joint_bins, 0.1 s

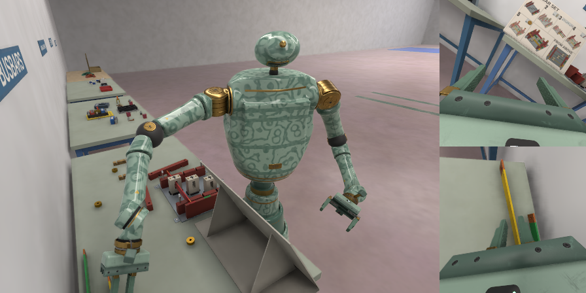R joints 81 59 -108 58 -107 32 -23, 597 -574 913, 56 -18 -81, 33 -84 42, 24. L joints -18 31 -11 87 -55 59 -124, 327 206 826, 58 -81 -7, -76 -57 33, 110. Torso joints 389. Base. Camera 1020 -368 1532, -89 13 -43, 15 99 -2

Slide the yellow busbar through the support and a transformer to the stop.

122 124 131 118 137 124 119 55 128 128 128 128 128 128 128 255 128 128 128 128
